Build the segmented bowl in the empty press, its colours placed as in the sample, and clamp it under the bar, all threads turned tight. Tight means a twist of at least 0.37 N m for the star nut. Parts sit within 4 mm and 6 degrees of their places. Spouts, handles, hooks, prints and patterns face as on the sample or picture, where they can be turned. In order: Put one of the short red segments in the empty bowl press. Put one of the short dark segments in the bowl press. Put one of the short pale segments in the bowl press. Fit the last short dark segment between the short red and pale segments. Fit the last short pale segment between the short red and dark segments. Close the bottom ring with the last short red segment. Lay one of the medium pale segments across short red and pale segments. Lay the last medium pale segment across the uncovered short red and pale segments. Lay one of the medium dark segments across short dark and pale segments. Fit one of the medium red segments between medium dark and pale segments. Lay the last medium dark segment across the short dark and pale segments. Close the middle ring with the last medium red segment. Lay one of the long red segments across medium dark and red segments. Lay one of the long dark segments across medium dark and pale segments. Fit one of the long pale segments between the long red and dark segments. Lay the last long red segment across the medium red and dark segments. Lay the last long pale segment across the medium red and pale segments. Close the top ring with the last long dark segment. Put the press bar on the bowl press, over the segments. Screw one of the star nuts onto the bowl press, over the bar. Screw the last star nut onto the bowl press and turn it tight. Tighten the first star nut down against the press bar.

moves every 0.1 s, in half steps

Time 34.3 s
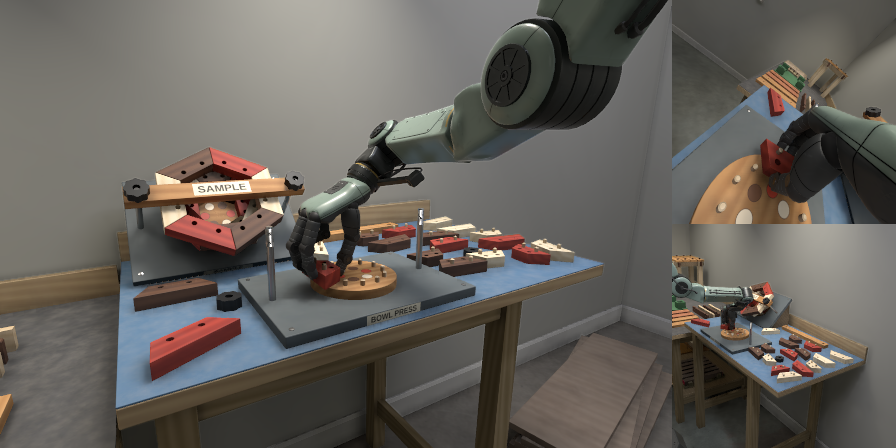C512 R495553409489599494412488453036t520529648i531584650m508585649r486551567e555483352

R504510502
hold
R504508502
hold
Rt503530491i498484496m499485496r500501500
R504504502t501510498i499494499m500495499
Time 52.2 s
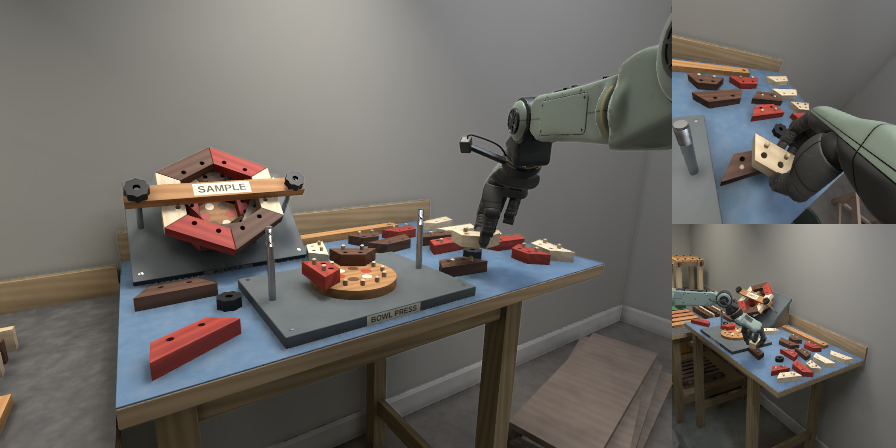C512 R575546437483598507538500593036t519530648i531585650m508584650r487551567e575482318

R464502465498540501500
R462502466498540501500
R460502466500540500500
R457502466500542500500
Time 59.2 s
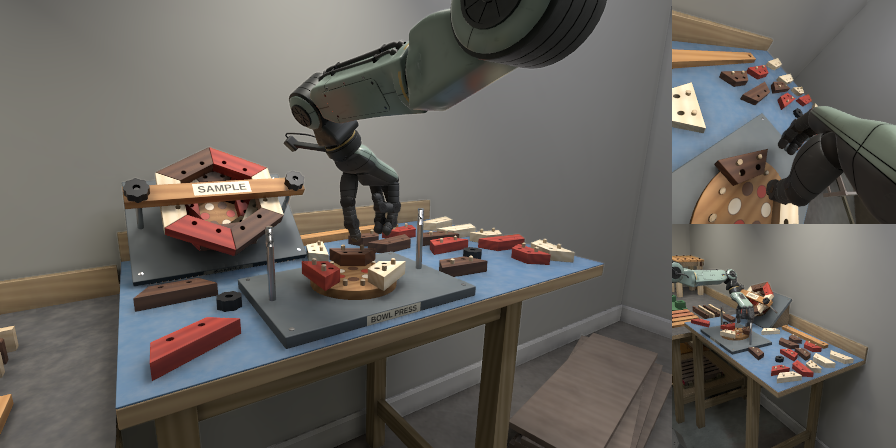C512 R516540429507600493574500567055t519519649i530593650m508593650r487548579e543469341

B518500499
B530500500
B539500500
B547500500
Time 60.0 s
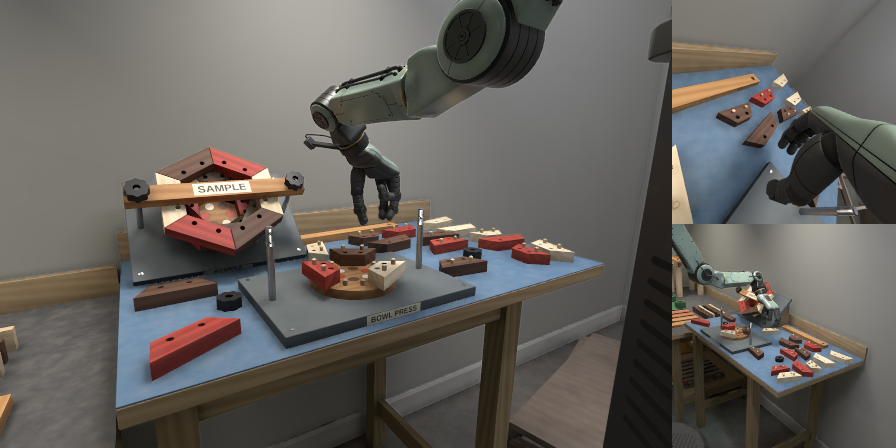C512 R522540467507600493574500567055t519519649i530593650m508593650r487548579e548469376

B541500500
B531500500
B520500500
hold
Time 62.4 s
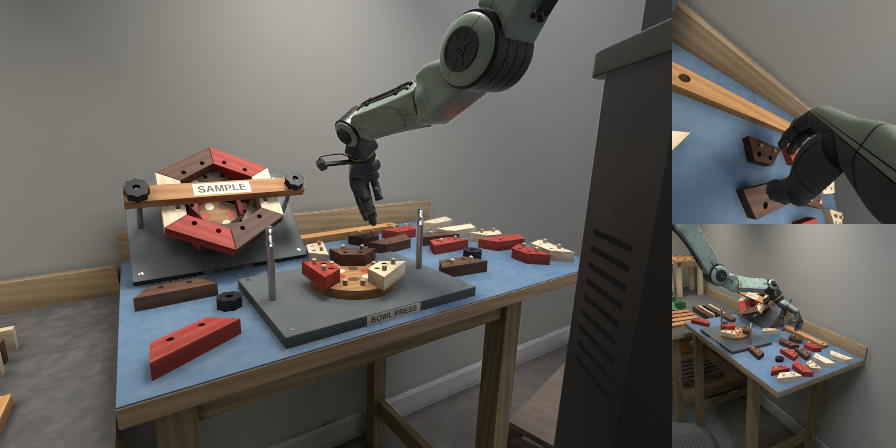C512 R521547495530595502492500600055t519519649i530593650m508593650r487548579e554468394

R496516527502454490500
R496516524502460493500
R497514518503468495500
R499514514502476496500
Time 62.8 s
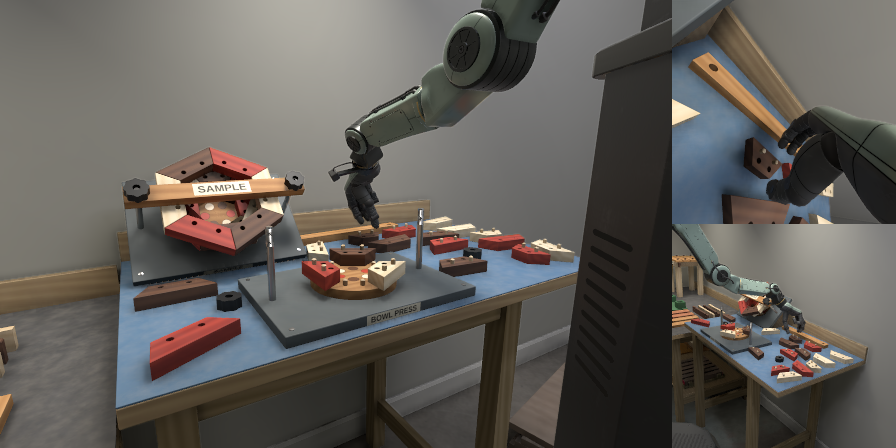C512 R520551500534593513465500594055t519519649i530593650m508593650r487548579e555468395

R499512508502482499500
R499506506502490499500
hold
hold
hold
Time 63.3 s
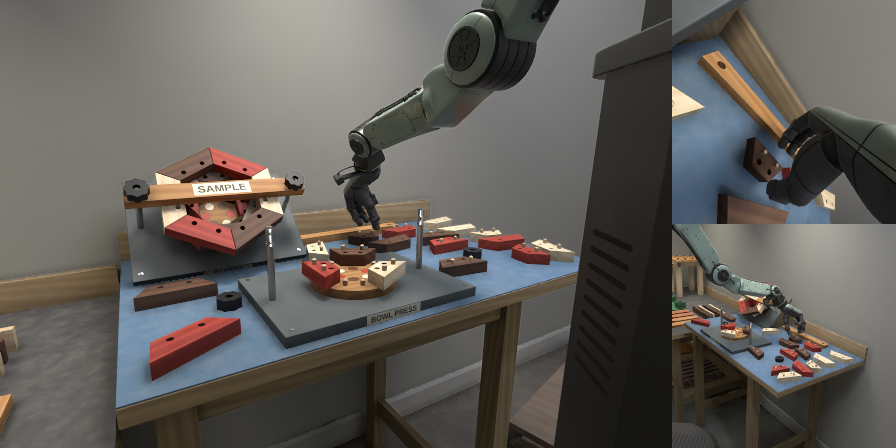C512 R520552502534593515459500591055t519519649i530593650m508593650r487548579e556468396

R500514500
R500530500
R500540500
R498540501501498502500
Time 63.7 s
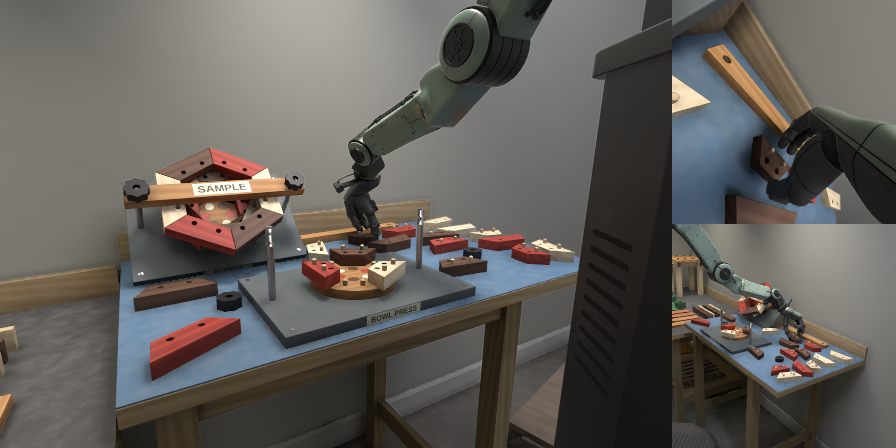C512 R520558502535593515459500591055t519519649i530593650m508593650r487548579e554465399

R500530500
R500516500
R502508499
hold
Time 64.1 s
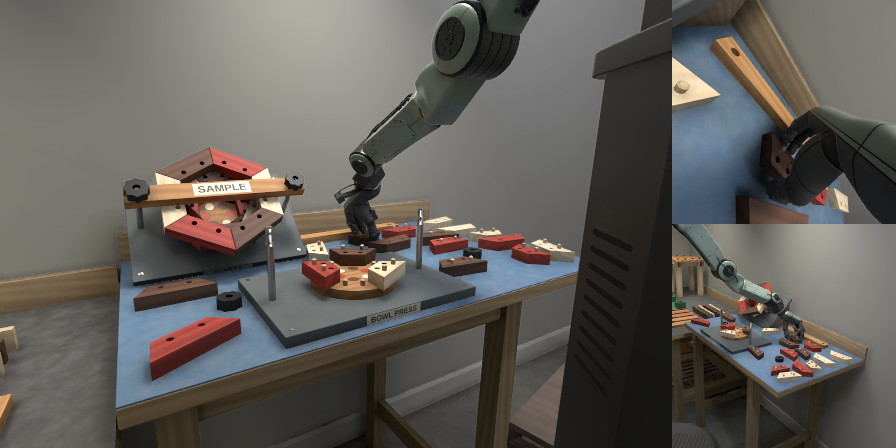C512 R520563502534593516458500591055t519519649i530593650m508593650r487548579e552463402

R500500500
Ri501500500
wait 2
Rt500503500i500497500m500496500
Rt500505500i500495500m500495500
Rm500495500
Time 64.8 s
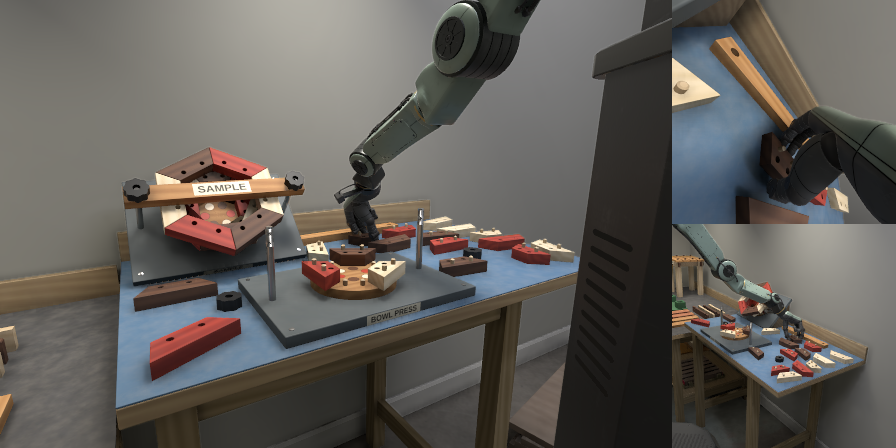C512 R520562502534593516458500591050t519522649i531590650m508590650r487548579e552463402

Rt500504500i500495500m500495500
Rt500504500i500495500m500495500
Rt500504500i500495500m500495500
Rt500504500i500495500m500495500
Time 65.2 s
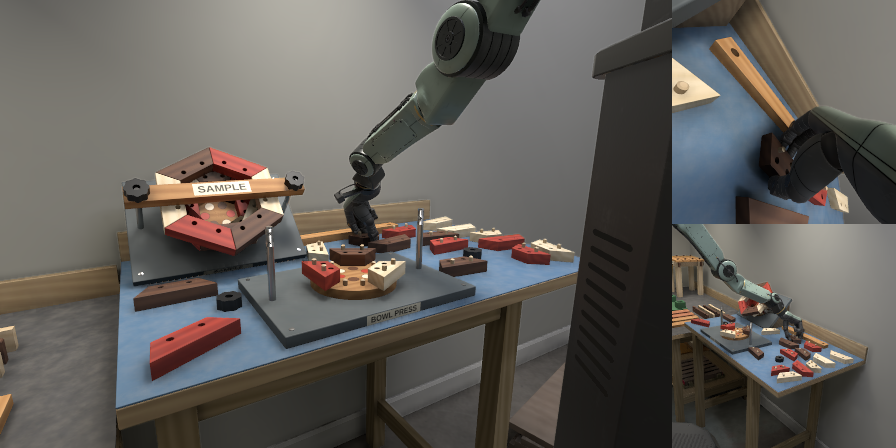C512 R520562502534593516458500591040t519525649i531585650m508585650r487548579e552463402

Rt500506499i500497500m500497499
Rt502522494i499490497m500490496r500500497
Rt504537488i498483495m499484493r500500496
R502494496499498498500t504541485i498480494m499481492
R498482488499492498500t503537487m499481493r500500497
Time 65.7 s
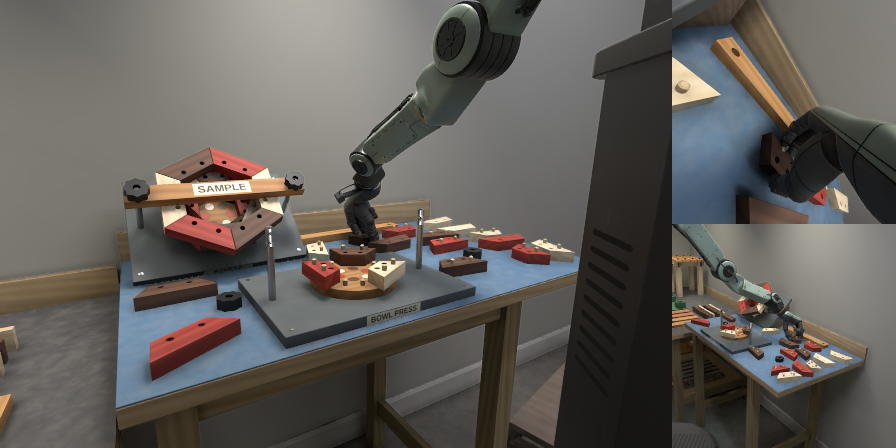C512 R520562501534593516458500591036t520528648i531584650m508583650r487548576e553464401

R497472484500486500500t502530491i498484496m500484495r500500497
R498468478500484500500t502528492i498485496m499485495r500500497
R498470468500478500500t503532490i498483496m499483494r500501497
R498476456500468500500t504536488i498481495m499481493r500501497
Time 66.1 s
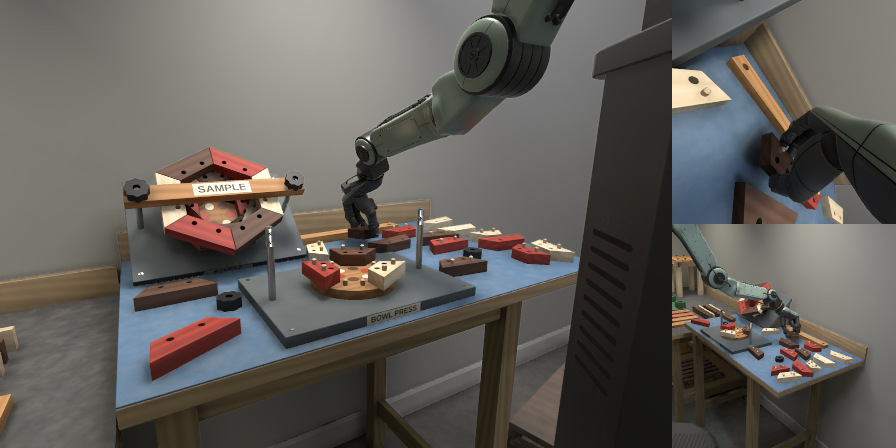C512 R519556496532593520446500584036t520528648i531584650m508584650r487549572e559472390

R497480448500464500500t504540486i498479494m499479492r500501497
R496480444500460500500r500501497
R495482443498456501500
R495484440498454501500r500501498
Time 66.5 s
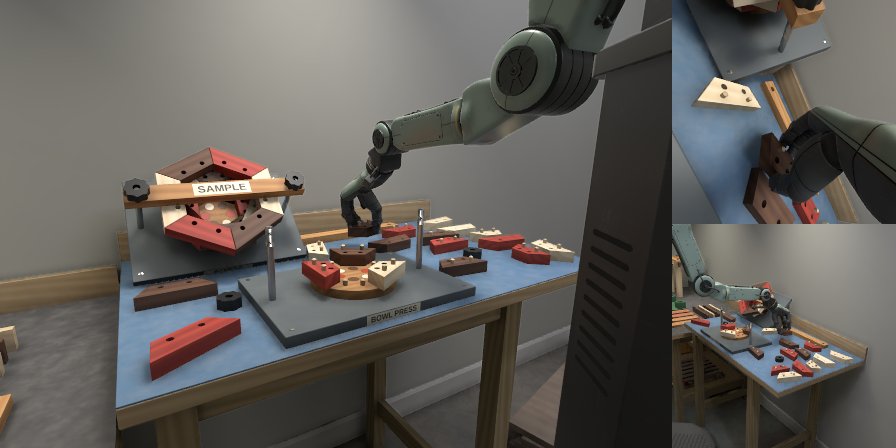C512 R518551484524593529423500563036t520528648i531584650m508583650r487550569e568478377

R495484440500454500500
R495484437500452500500
R496482431498448501500
R495480427498446501500
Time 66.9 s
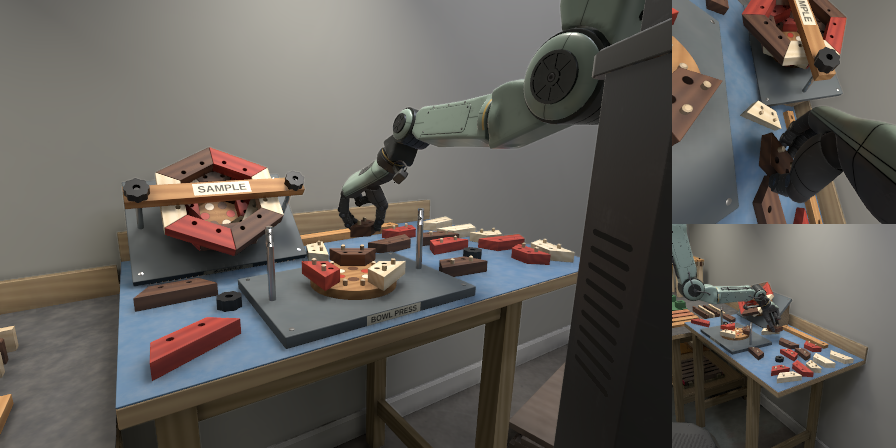C512 R516547470511592536405500530036t520528648i531584650m508583650r487551568e574482366

R494480425497444500500
R494482425497442500500
R494486425497442500500
R495488427497442500500
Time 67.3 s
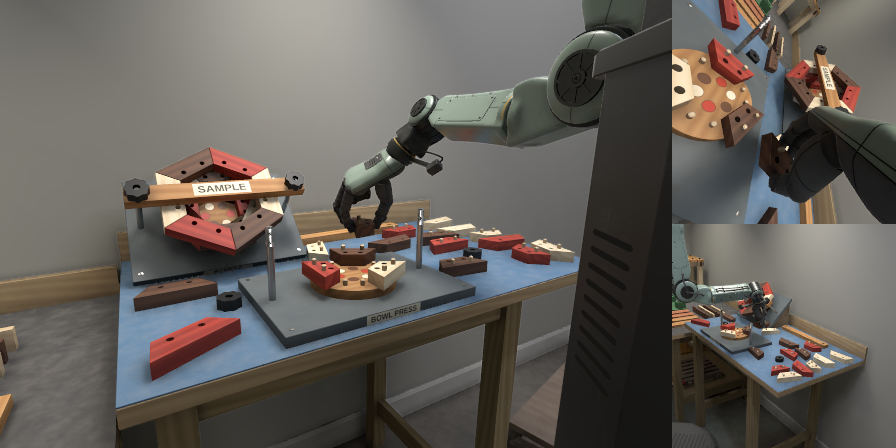C512 R514542453495592538401500487036t520528648i531583650m508583650r487551568e577483360

R495494427497442500500
R495498427497442500500
R495500427497442500500
R493502428497442500500
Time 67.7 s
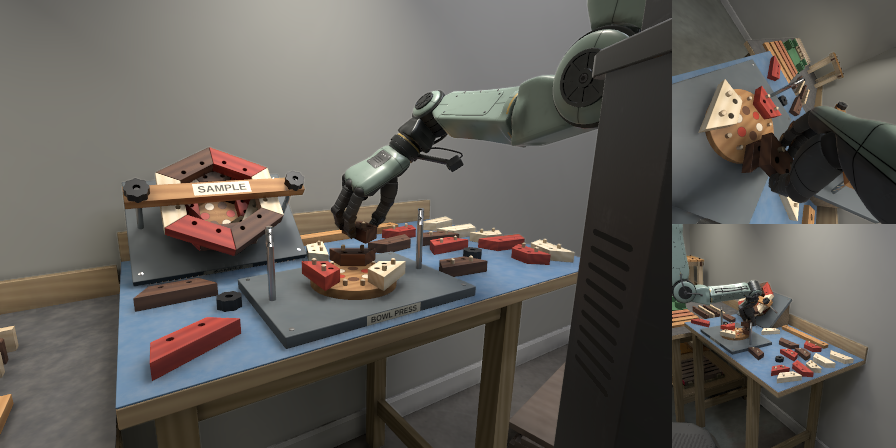C512 R512541437479592532417500445036t520528648i531583650m508583650r487551568e578483359

R493502428497442497500
R493500428497442497500
R493502428497442500500
R492504429497442500500
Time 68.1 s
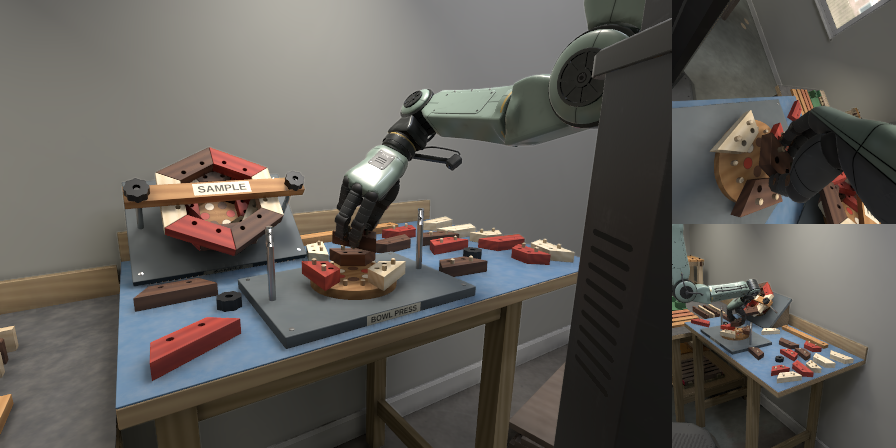C512 R510541420467592520449501414036t520528648i531583650m508583650r487551568e577483359

R491504432497446497500
R494506438497450497500
R494512448497458500500
R494516458497466500500
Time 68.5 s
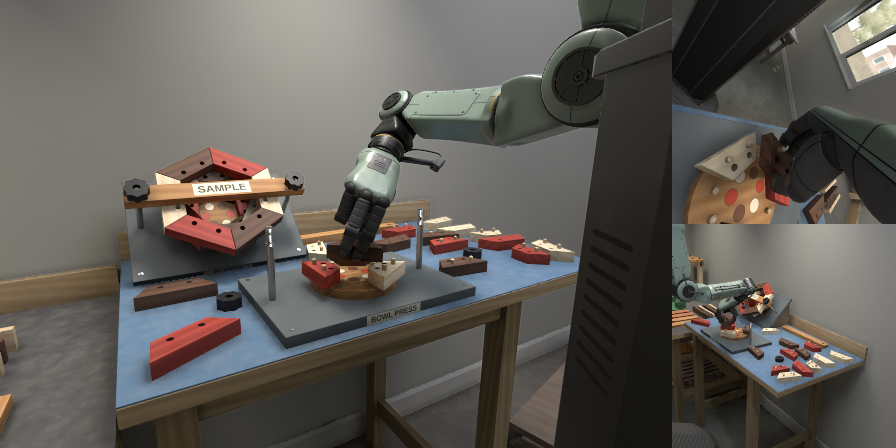C512 R508542406462592507484501401036t520528648i531583650m508583650r487551568e575483360

R498518468499474498500
R498518478499482498500
R498512488t504538487i497480495m499481493r500501500
R500502497500498500500t503531491i498484496m500484495r500501499
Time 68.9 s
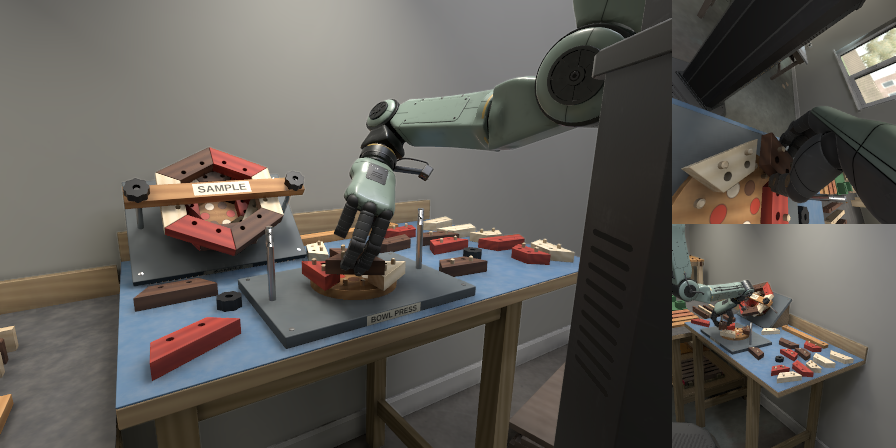C512 R508546400463593501499500400036t520528648i531583650m508583650r487551568e573482360

Rt502528492i498485496m500486495
R500500500
hold
hold
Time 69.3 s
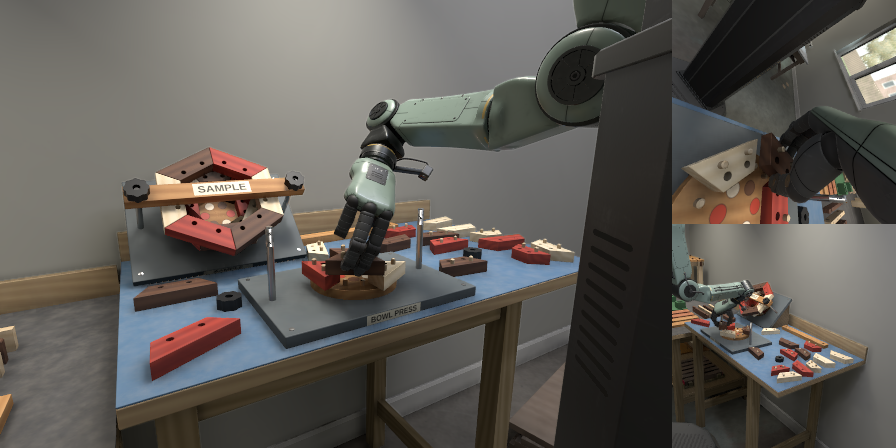C512 R508546400462593501499500400037t519528648i531583650m509583650r487552567e573482360

R500506503497498497500
R497510505497496497500
R497514505
R500518503
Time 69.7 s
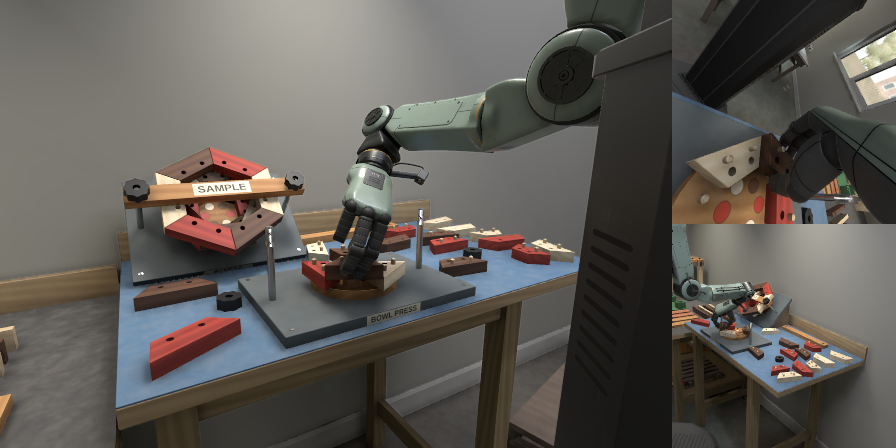C512 R507549401464593499501499400037t519528648i531583650m509583650r487552567e572482363

R500514503
R501508502
R501508502
R500510500
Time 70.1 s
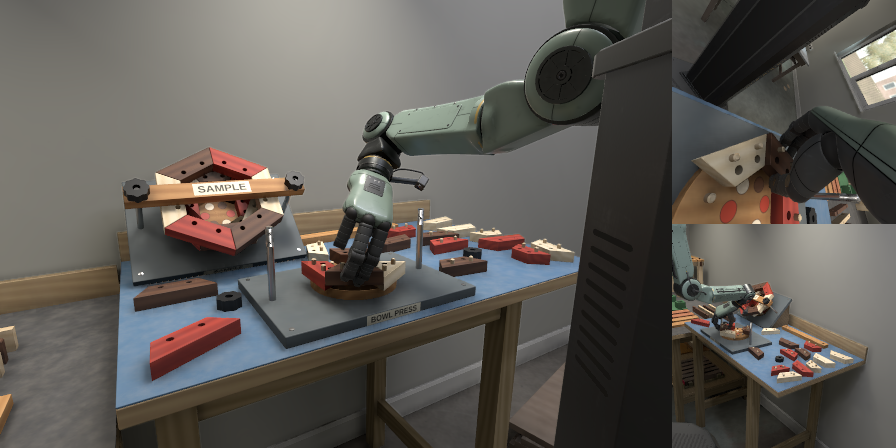C512 R507551401464593499501499400037t519528648i531583650m509583650r487552567e571482363

R500512500
R500514500
R500514503
R500514503
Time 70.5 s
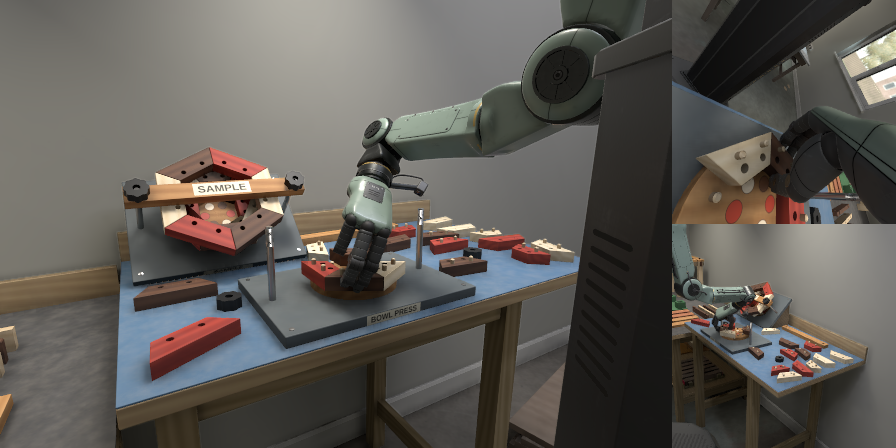C512 R507554401463593499501499400036t519528648i531584650m508584650r487552567e571482364

Rt504531491i498484496m499484495r500500501
Rt505534489i498482495m499482494
Rt505538487i498480494m499480493
Rt505540486i498479494m499480492
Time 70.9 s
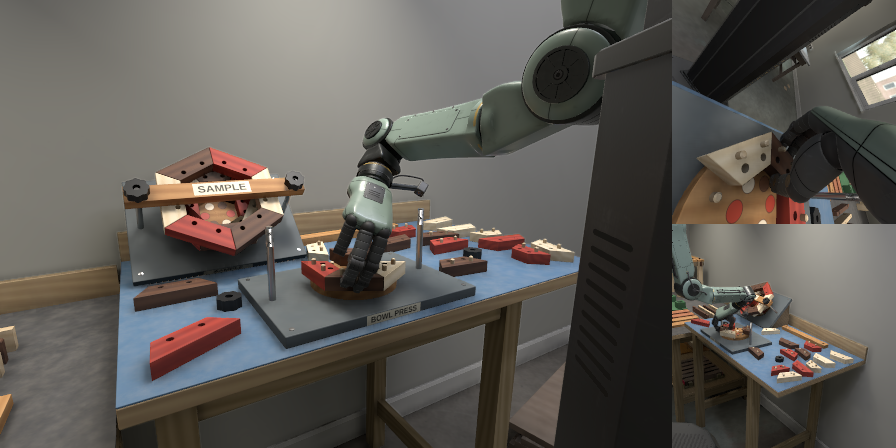C512 R507554401463593499501499400036t519528648i531584650m508584650r486552568e571482364

Rt504531491i498484496m499484495
Rt501511498i499495499m500494499
R500506503t500499500i500501500m501500500
R498504501m500501500
R498502501t500499500
R500498500t500499500i500501500m499500500
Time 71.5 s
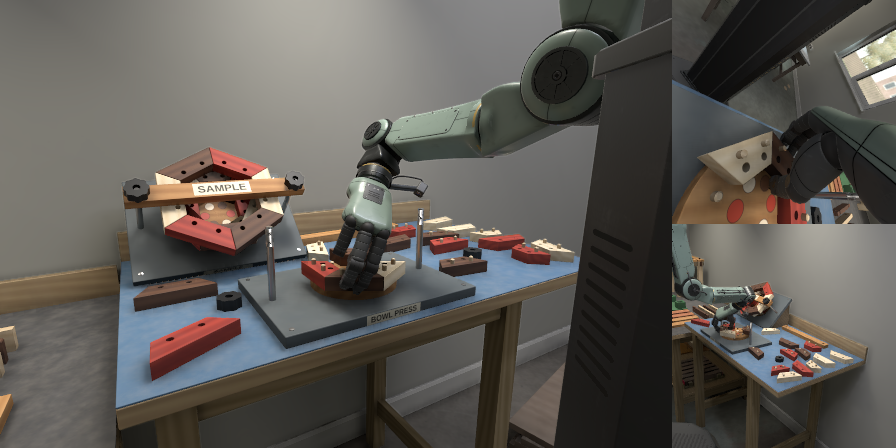C512 R507554402464593499501499400041t519526648i531586650m508586650r486552568e571482364

Rt500497500i500502500m500502500
R500496500t501493500i500506500m500506500r500499503
R501492502t501493500i500507500m500508499r500499506
R503470503499502498500t501495500i500505500m500505499r500499506
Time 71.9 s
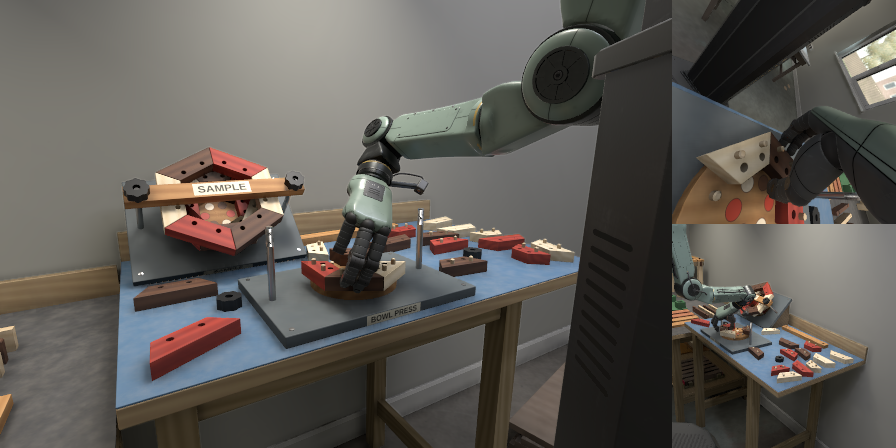C512 R507552402464593499500499400054t519520648i531592650m508592650r487551572e571482364

R506448508499506498500t500499500m500502500r500499507
R519444526500518497500r500499506
R532450546499534496500r500498505
R544458567498546494500
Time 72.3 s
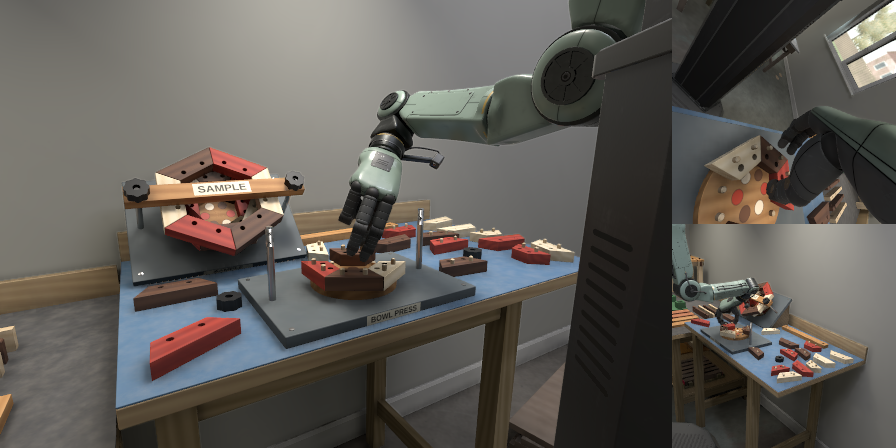C512 R513540410467594505481499402055t519520648i531593650m508593650r487549579e573482363

R553462578499554493500
R555464581498558491500
R555466581497558493500
R555470581497558493500
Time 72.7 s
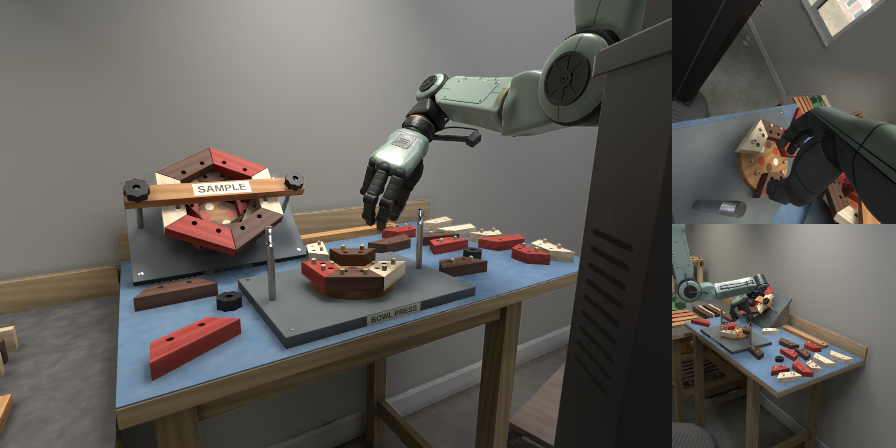C512 R525533428476596515441498419055t519520648i531593650m508593650r487548579e577482365

R557476580497556493500
R557488580495556494500
R557500580496558495500
R561504579496558495500
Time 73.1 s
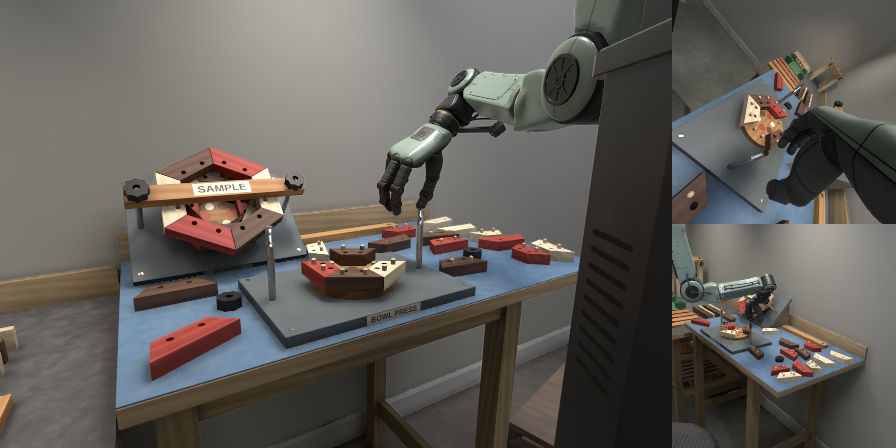C512 R539531446488597519412498452055t519520648i531593650m508593650r487548579e579481369

R563504578495558494500
R563506575493558495500
R565506574495558497500
R566504575496558498500
